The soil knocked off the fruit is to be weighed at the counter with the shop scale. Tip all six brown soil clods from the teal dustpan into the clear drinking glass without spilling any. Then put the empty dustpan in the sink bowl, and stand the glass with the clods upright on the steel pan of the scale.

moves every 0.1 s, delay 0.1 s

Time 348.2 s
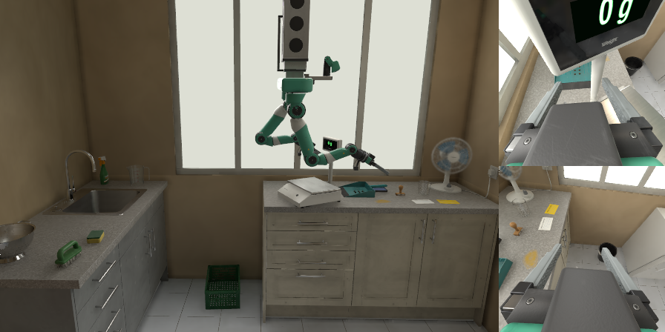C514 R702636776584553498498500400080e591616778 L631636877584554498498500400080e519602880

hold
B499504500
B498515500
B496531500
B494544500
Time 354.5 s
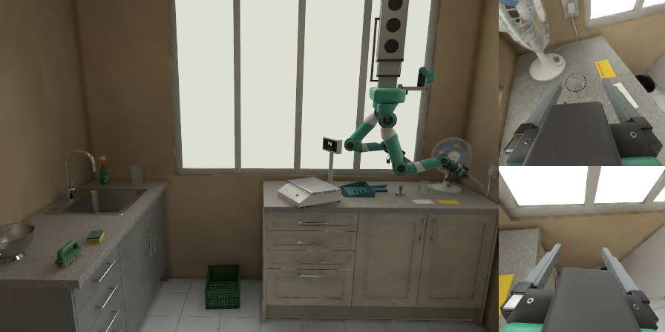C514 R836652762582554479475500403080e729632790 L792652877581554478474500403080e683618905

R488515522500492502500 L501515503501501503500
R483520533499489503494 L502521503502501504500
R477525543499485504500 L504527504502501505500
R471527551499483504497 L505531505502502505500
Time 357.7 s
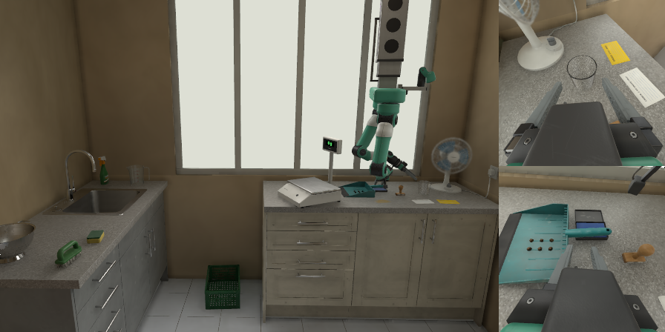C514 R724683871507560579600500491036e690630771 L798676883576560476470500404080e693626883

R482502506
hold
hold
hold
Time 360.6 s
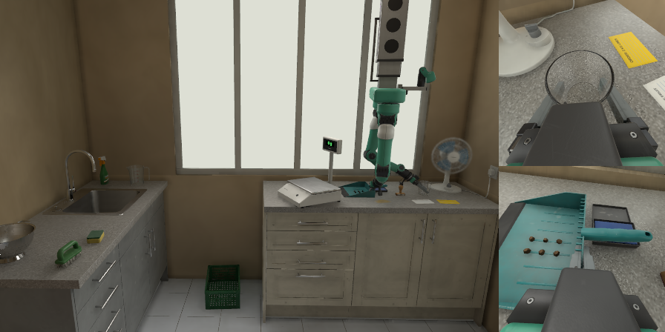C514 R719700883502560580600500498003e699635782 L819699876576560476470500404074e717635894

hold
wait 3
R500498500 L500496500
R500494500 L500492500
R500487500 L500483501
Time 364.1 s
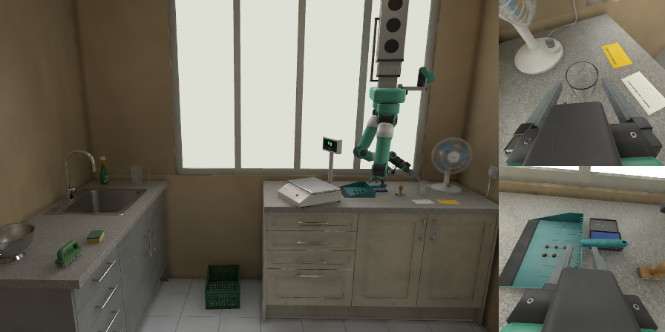C514 R719682875500558581600502499036e692631772 L802677881576561476470500405080e696628887

R501523501 L504525499
R500526504499500499500 L511531497
R501526506 L517531495
R501524508 L520528493
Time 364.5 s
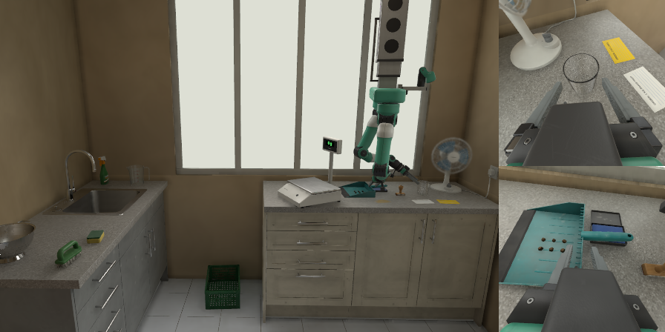C514 R719690875500560580600500499036e694632775 L804686881577560476470500405080e700630889

R500520510 L522523493
R500515512 L522520493
R500512512 L522518493
R500510512 L521517493
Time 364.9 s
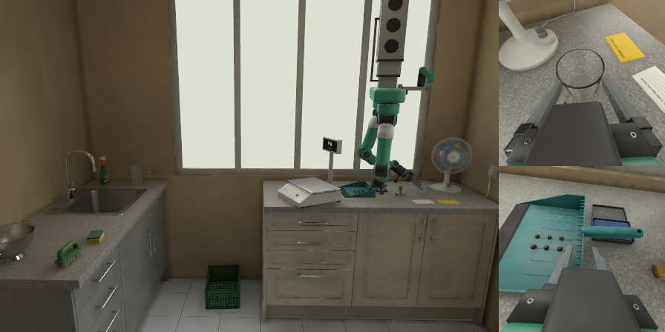C514 R719697879501560580600500499036e697634779 L811694879577560476470500405080e709633892

R500508510 L517514494
R500505507 L512510496
R500503504
L503502499
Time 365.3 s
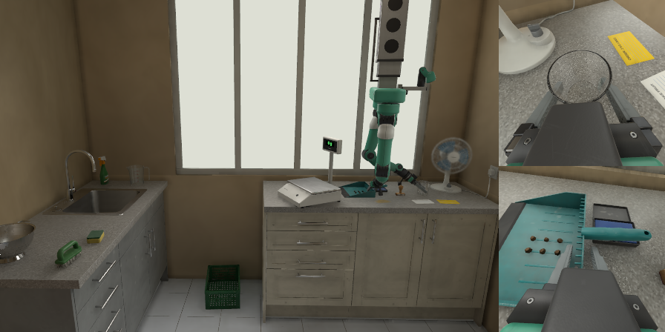C514 R719699882501560580600500499036e699634782 L817698877577560476470500405080e715635893

hold
R500500500500500500464 L500500500500500500460
L500500500500500500460
L500500500500500500460
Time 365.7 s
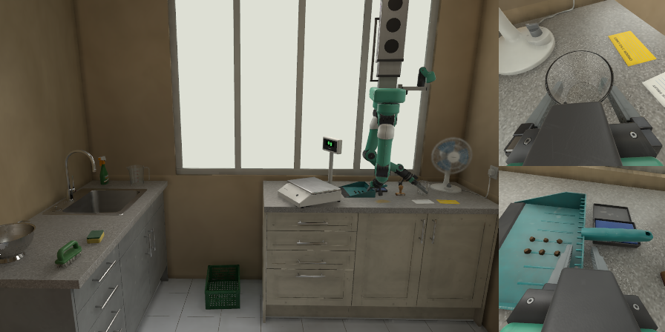C514 R719700882501560580600500499036e699635782 L817698877576560476470500405080e715635893

L500500500
L500500500500500500490
L500500500500500500490
L500500500500500500490
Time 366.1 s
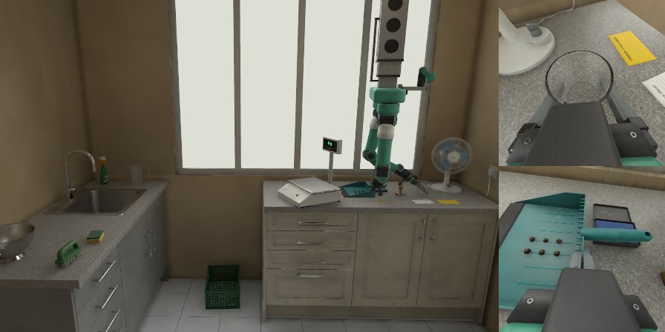C514 R719700882501560580600500499003e699635782 L817698877576560476470500405074e715635893

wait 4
R500498499 L500498500
R500494499 L500495500
R500488500 L500490500
R500482500 L500485500
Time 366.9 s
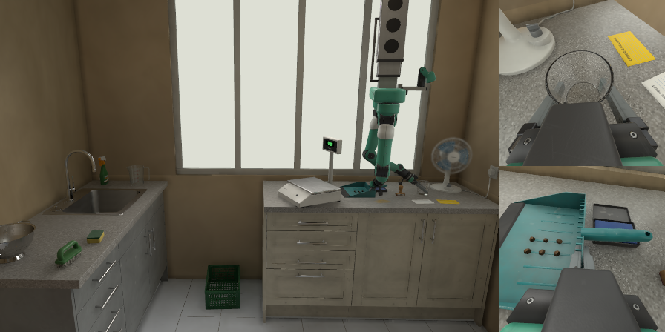C514 R719698882501561580600499499003e699634781 L817697877576560476470500405074e715635893

R500474499502500502500 L499479501
R499466497503500503500 L497473501
R499458494506501505500 L495467502
R498453491508501506500 L493463502
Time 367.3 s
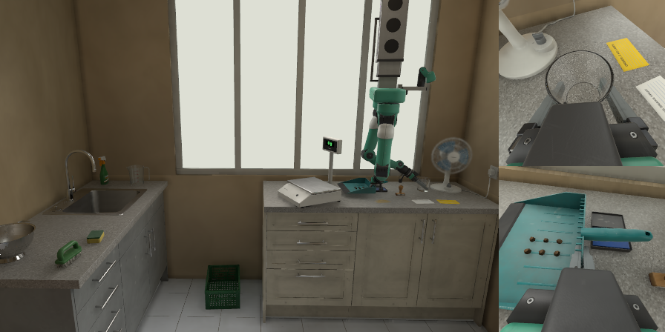C514 R719688881499559581600502500003e696633777 L816689877576560476470500405074e711634893

R498453489509501507500 L492463503
R499456490509501507500 L492466503
R499465492508501506500 L493473503
R500475495506500504500 L496480502
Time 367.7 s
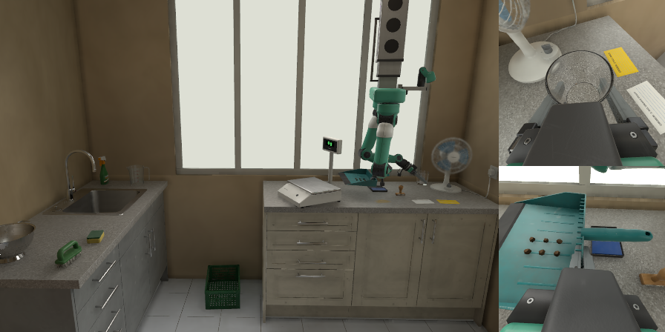C514 R718673877496551586600510499003e690631773 L814678878576560476470500405074e706632893

R499486497 L498489501
hold
R500498500 L500498500
hold
